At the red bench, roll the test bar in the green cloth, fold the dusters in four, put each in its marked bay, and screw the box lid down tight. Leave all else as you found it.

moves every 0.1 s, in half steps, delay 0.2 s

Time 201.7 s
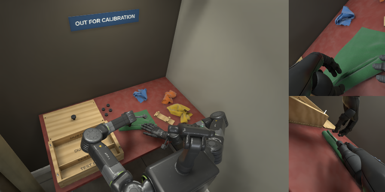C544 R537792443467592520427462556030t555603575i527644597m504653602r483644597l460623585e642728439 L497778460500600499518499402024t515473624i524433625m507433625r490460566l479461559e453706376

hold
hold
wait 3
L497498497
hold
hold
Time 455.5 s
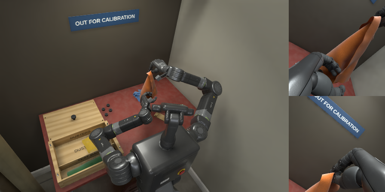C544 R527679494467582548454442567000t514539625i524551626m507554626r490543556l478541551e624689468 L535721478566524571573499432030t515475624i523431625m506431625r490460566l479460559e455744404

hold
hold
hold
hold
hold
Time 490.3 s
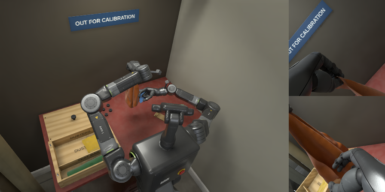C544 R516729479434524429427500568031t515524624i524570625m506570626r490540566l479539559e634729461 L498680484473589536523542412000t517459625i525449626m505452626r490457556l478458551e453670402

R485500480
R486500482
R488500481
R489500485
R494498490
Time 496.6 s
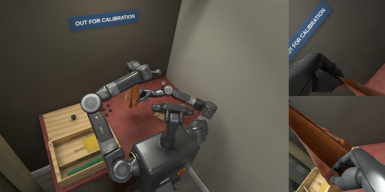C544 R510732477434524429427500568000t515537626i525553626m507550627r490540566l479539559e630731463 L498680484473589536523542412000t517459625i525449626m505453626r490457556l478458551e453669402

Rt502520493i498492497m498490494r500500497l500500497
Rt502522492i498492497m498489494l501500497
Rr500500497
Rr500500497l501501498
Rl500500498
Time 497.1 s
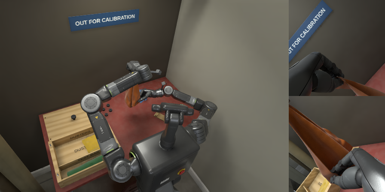C544 R510732477434524429427500568000t514537626i524549625m506550627r490540563l479539557e630731463 L498680484473589536523542412000t517459625i525449626m505453626r490457556l478458551e453669402

Rr500500497l500500498
Rl500500498
Rr500501497l500501498
Rl500501498
Rr500501498
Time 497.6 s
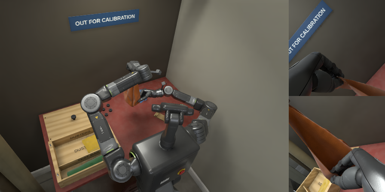C544 R510732477434524429427500568000t514537626i524549625m506550627r490540559l479540554e630731463 L498680484473589536523542412000t517459625i525449626m505453626r490457556l478458551e453669402

Rl500501499
Rr499501499l500501499
R499498498502500499500 L497498497
R502498504506500498500r499501499 L490500498498500501500
R502496510508500494500r500501499 L484502498
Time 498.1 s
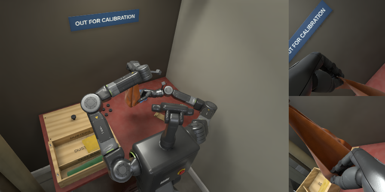C544 R510732477434524429427500568000t514537626i524549625m506550627r490541557l478541552e630731463 L498680484473589536523542412000t517459625i525449626m505453626r490457556l478458551e453669402

R504496514511500491500 L482504499497500499500
R504496514511500491500 L482504499
R504498514513500490500 L480506500497502499500
R504496514513502490500 L480506500497502499500
R504494516515502489500 L480508500496500500500
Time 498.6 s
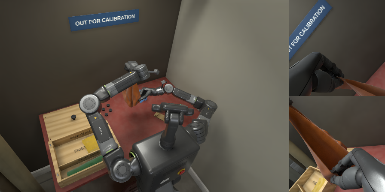C544 R511732481436533431427499568000t514537626i524549625m506550627r490542556l478541551e630729464 L494681485473590534523540411000t517459625i525449626m505453626r490457556l478458551e451671401

R505494517515502489500 L478508500496500500500
R504494520515500489500 L477510501
R504492520516500487500 L477510501497502499500
R501490519518502486500r500501500 L476512499496502500500
R504490520519502488500 L474512500496502500500
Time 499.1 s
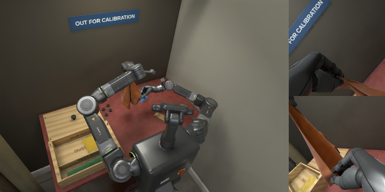C544 R513732486439547436427498569000t514537626i524549625m506550627r490542556l478541551e629725466 L489684486474591532522537410000t517459625i525449626m505453626r490457556l478458551e447673401

R504492520519502488500 L477512501496500500500
R502490521518502486500 L477514501496500500500
R502488521518502486500 L477516501496502500500
R501488523520500485500e489476509 L475518502495502498500
R499488522520500485500 L475518502
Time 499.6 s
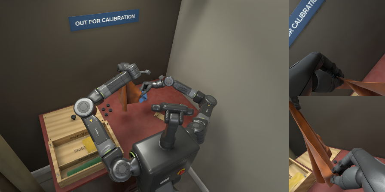C544 R514731492444563446428495569000t514538626i524549625m506550627r490543556l478541551e627720468 L483688487475593528521534408000t517459625i525449626m505453626r490457556l478458551e444676400

R499486522520502485500 L477520503497502499500
R500486522520502485500 L477522503496502500500
R500484522520502485500 L477520503496502500500
R498486520520502485500 L479520502496500500500
R496484521520502485500 L479522502495500498500e494506496
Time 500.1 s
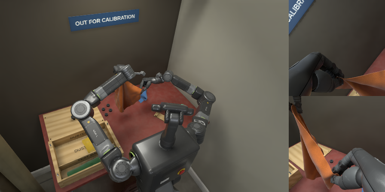C544 R515729499453578458428493569000t514538626i524549625m506550627r490543556l478541551e623715470 L477694488476594525520530407000t517459625i525449626m505453626r490457556l478458551e441680399

R496484521520502485500 L480522504495502498500
R495484519520500485500 L480520504496502500500
R495484519520500485500 L482522503496502500500
R493484518520502485500e479476507 L482524503496500500500
R493484518520502485500e479474507 L484524504496500500500
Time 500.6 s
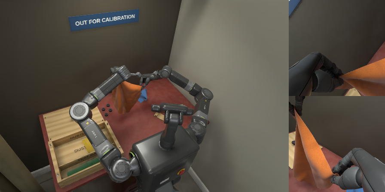C544 R514726506464589474428491568000t514538626i524549625m506550627r490543556l478541551e618710473 L472700490477595520519525405000t517459625i525449626m505452626r490457556l478458551e439682398

R492484516518502486500 L486522504496502500500
R494486516519502488500 L486524504496502500500
R491482515519500488500 L487518505497502499500
R491484515516500487500 L489520505497502499500
R490484513517502489500 L489520505496500500500
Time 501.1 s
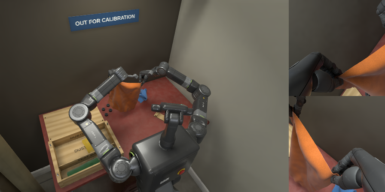C544 R513723512475596489427489568000t514538626i524549625m506550627r490543556l478541551e613705475 L468707492477596516518521404000t517459625i525449626m505452626r490457556l478458551e437685398

R489486511517502489500 L489520505496500500500
R491486510515502489500 L491518504
R491486510513500490500 L493518503497502499500
R491486510513500490500 L493516503
R490488508513500490500 L495514504497500499500
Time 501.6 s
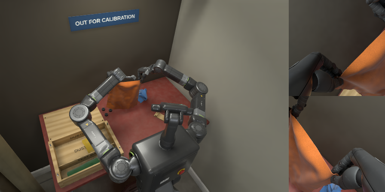C544 R511720517486599503427487567000t514538626i524549625m506550627r490543556l478541551e607701476 L466712494478597513517517403000t517459625i525449626m505452626r490457556l478458551e437688399

R492490506511502491500 L495514504497500499500
R492490506510502494500 L495514504
R493490505508500494500 L496510502498502501500
hold
L498498496500500500500
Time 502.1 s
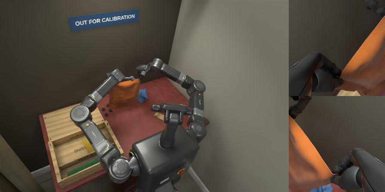C544 R510717521494599514426486566000t514538626i524549625m506550627r490543556l478541551e602698477 L464717495479597511517515403000t517459625i525449626m505453626r490457556l478458551e438691400

R498498496
hold
R498498496
hold
hold
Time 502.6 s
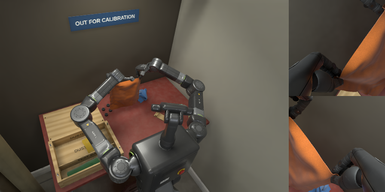C544 R509717521495599515426486565000t514538626i524549625m506550627r490543556l478541551e601697477 L464717496479597511516514402000t517459625i525449626m505453626r490457556l478458551e438691400

hold
hold
hold
hold
hold
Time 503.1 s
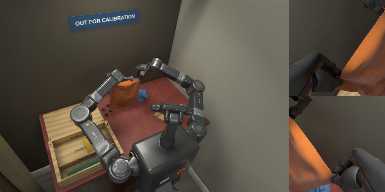C544 R509717521495599515426486565000t514538626i524549625m506550627r490543556l478541551e602697477 L464717496479597511516514402000t517459625i525449626m505453626r490457556l478458551e438691400

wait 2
R501504497 L498504496
R501510497 L498510496
R501514497 L498514496
R501514497 L500514496
R503516497 L500516496
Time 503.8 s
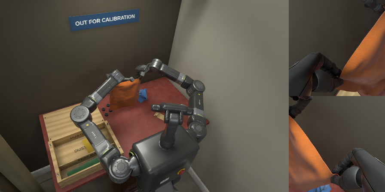C544 R510719521495599515426486565000t514538626i524549625m506550627r490543556l478541551e602698477 L464719496479597511516514402000t517459625i525449626m505453626r490457556l478458551e437692400

R505516496500502500500 L500516494
R505516496 L501516493
R504516494 L501516491
R506516489502500499500 L502516488
R507514486 L505514485
